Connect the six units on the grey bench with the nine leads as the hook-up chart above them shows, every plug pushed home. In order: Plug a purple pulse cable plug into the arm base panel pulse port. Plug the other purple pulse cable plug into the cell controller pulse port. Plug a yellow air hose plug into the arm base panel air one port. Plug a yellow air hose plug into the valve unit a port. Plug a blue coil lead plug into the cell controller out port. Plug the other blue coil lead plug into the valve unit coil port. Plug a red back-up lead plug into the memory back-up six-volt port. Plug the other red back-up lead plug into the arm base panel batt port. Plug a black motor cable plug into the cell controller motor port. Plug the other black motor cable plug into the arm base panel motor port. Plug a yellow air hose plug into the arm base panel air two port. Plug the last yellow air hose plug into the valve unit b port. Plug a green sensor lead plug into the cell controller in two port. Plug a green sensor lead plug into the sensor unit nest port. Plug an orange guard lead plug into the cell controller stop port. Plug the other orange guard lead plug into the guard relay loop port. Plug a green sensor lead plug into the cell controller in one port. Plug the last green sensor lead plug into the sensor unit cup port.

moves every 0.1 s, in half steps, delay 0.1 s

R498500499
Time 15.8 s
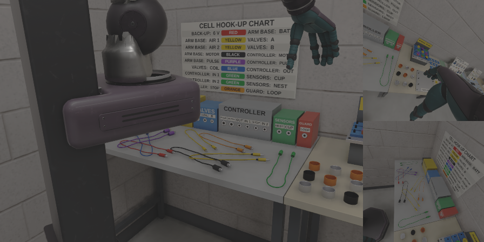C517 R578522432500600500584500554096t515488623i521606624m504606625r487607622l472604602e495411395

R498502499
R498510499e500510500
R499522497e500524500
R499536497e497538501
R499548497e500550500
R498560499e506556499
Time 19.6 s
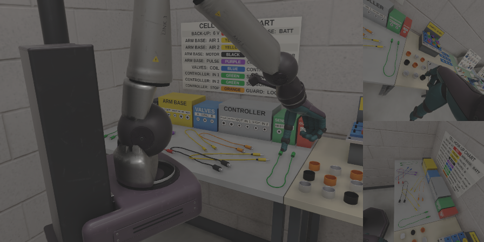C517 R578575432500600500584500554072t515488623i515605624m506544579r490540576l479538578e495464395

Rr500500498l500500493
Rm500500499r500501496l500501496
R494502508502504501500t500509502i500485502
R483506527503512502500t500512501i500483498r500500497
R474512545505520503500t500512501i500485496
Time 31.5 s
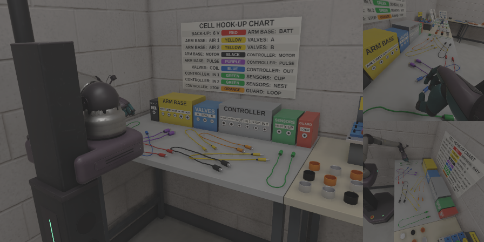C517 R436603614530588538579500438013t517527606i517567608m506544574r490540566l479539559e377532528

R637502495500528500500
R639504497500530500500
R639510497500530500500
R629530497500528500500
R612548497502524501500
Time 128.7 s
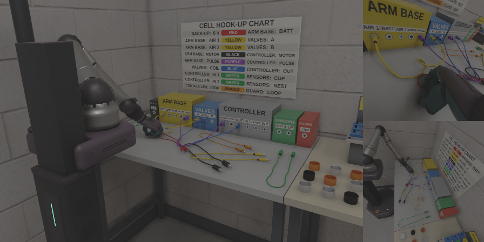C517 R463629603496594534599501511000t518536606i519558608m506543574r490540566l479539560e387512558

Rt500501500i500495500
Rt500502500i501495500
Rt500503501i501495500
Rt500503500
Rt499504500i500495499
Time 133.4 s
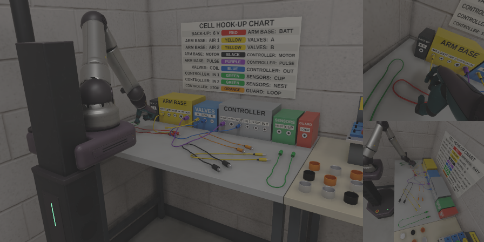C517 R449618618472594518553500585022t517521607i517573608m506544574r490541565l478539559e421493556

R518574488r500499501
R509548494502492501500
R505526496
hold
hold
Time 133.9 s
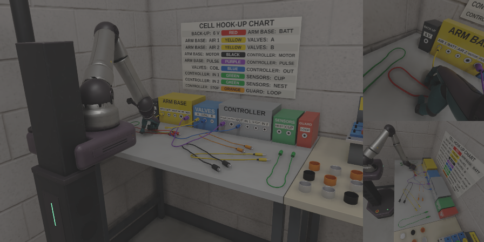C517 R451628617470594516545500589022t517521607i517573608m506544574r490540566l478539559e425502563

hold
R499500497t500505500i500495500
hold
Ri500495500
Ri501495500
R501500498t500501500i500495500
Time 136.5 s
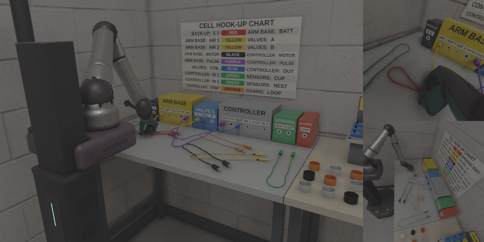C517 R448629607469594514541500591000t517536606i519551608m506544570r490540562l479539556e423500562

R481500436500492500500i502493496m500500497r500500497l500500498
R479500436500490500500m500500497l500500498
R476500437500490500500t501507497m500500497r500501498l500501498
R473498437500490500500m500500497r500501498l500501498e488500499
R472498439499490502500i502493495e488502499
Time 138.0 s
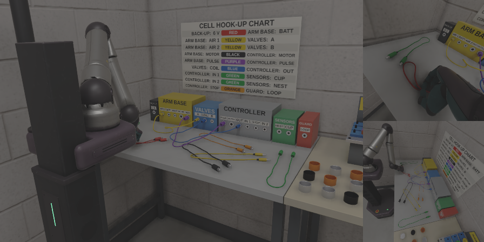C517 R431629573467594508522500597000t518537606i519550608m507545563r490543556l478542551e416502562

Ri502490493
Rt501511495
Rt501509495i502491494
Rt500506497i501494496
hold
hold
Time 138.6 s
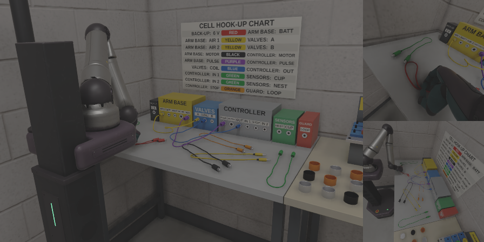C517 R430629572467594508521500598000t518536606i519550608m507545563r489543556l478542551e416502563

hold
R501500498
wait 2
Rt501505498i501496497m500500501r500500501
R501498498t500499500i500504499m500498503r500499504l501499503
R499496497t500493500i499513500m500500506r501498509l501497505
R501490498t500491501i498515500m500500506r500499506l500498504
R509470501t500491502i498513500m500500506
R515450506t500496500i499506500m500500506r500500502l500500502
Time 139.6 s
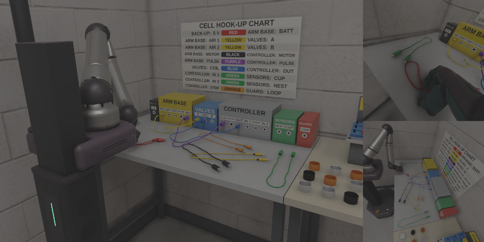C517 R430628572467594508521500598009t518530607i518563608m507544569r490541563l478539556e416501562

R521438508500500500500m500499505
R520442506r500500502
R515458503r500500502l500500502e505452457
Rr500499501
Rr500499501
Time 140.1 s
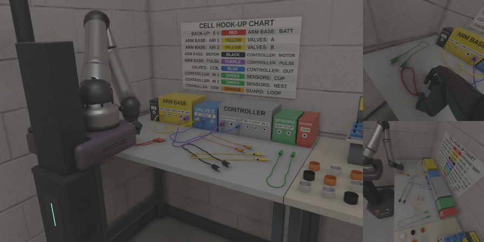C517 R434618573467594508521500598013t518527606i517567608m507543575r490541566l478539558e419489552

Rl501500501
R501498498
hold
R501488498t498489501i498512500
R501470498t497483510i498516509
R499448497
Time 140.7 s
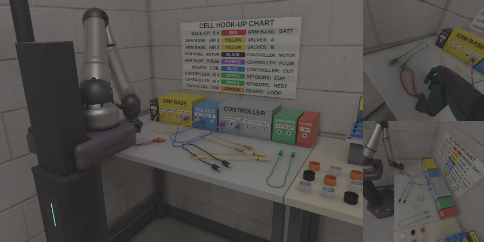C517 R434616573467594507521500598026t516519609i516577610m507543575r490540566l479539559e419487550

R499428497t498491507i499508507
R499422497t499496503i499503503
R501430498i500502501
R502450497t500499501i500501501
R501472498t501499500
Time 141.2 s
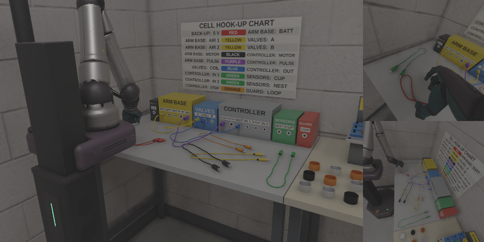C517 R434603573467594508521500598040t514509617i515585618m507543575r490540566l479539559e421474532

R501486498
hold
hold
hold
B499499500
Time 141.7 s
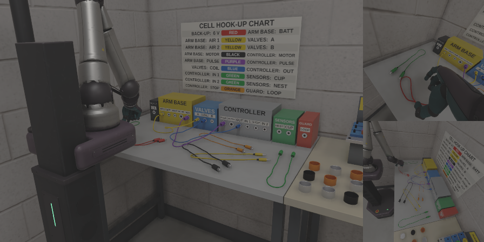C517 R434602573467594507521500598041t515508617i515586618m507543575r490540566l479539559e422472529

B494492500
B485482500
B477473500
B476471500
B483479500
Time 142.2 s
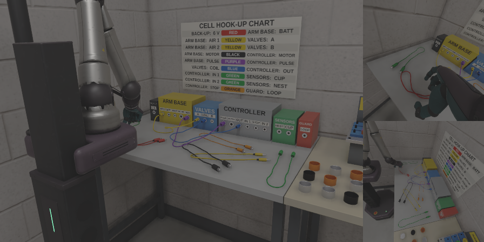C517 R437602561467594508521500598041t515508617i515586618m507543575r490540566l479539559e425472517

hold
hold
hold
hold
hold
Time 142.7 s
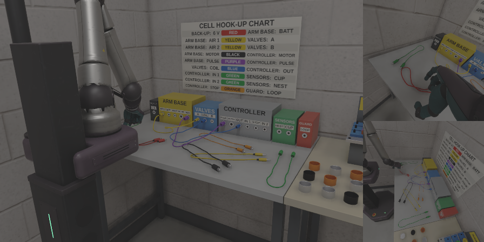C517 R438602560467594507521500598041t515508617i515585618m507543575r490540566l479539559e426472515

hold
hold
hold
R508502503502516501500
R514504507501534503500
R522508513502556504500
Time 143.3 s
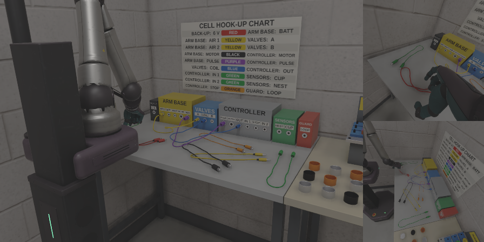C517 R439602560467594510528500596041t515508617i515585618m507543575r490540566l479539559e425472515

R527510517502572504500
R532512520502582504500e429518514
R534514521502588504500e410526513
R533514523504590505500e394534512
R534514524505590503500
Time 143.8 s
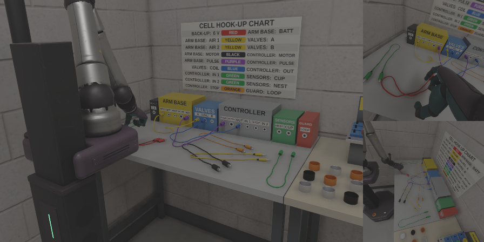C517 R445605565474593527573500569041t515508617i515585618m507543575r490540566l479539559e413476518

R532512524506590502500
R532514524506590502500
R529514525506590502500
R529514528507590500500
R527512531507590500500e285702472
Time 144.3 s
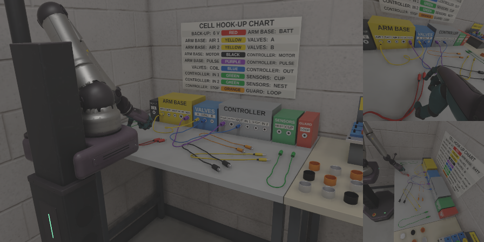C517 R453608570494591540599500514041t515508617i515585618m507543575r490540566l479539559e384491518

R524510536508588498500e309734474
R523508538508588498500
R525508534507588497500
R529510532505590496500
R530514531505590496500
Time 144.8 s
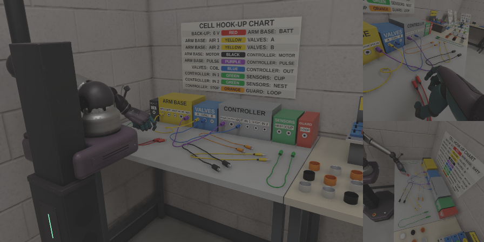C517 R458610577520589541590501456041t515508617i515585618m507543575r490540566l479539559e357532517

R533516530503588495500
R531520529502584497500
R526530523502566497500
R517540514501548498500
R508534506
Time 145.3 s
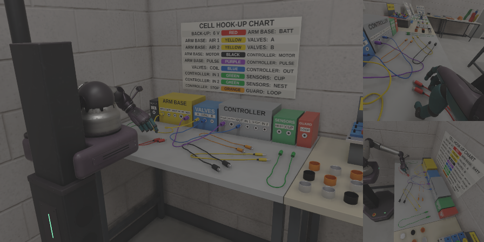C517 R464615583540588527556500417041t515508617i515585618m507543575r490540566l479539559e364549531

R504522501
hold
hold
hold
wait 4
R500496500
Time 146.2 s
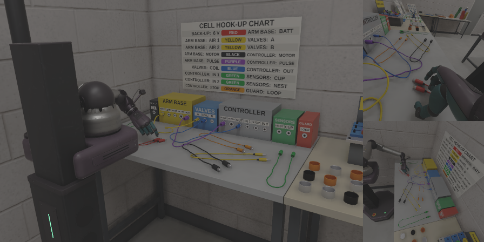C517 R465618583541588525551500414041t515508617i515585618m507543575r490540566l479539559e366551533

hold
hold
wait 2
R507508515500502500500
R512520528
R513528531
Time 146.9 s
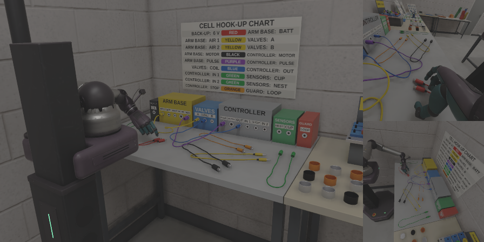C517 R465618584541588525551500414041t515508617i515585618m507543575r490540566l479539559e367552535

R510532524
R505532511e512528511
R504530501
R509522487
R515512474
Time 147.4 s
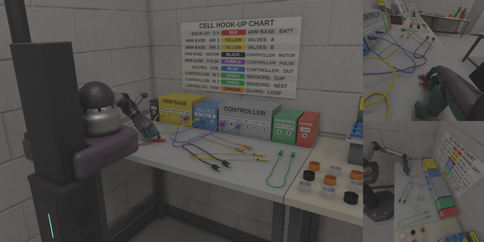C517 R467624588542588524551500414041t515508617i515585618m507543575r490540566l479539559e370556537

R520504465
R519498462
R515484471
R509472484
R502472494
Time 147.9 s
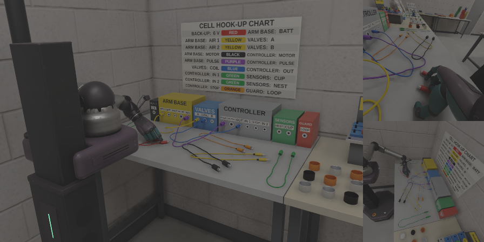C517 R470624583542588524551500414041t515508617i515585618m507543575r490540566l479539559e369555537

hold
R499492497
hold
hold
hold
R501474498t501509492i502488490
